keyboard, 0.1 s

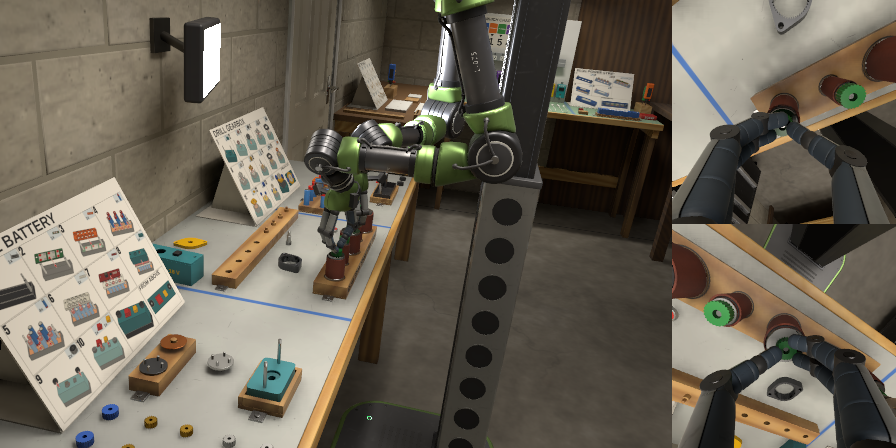R 84 538 1409, 2 100 -3, 40 -3 -91, 8, tips 0 -11 141, 12 13 145, -12 16 145. L 45 537 1254, -3 100 -2, 72 4 70, 4, tips 0 11 142, 12 -4 142, -12 -15 145. Base. Camera 648, 3 36 93, 100 -8 0

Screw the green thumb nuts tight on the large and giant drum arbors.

R> f1 i1 q2 j1 z23 thumb 0 -3 1 index 0 2 1 L> f2 s1 i1 q2 z28 thumb 0 3 1 index 0 -4 1 middle 0 -2 1
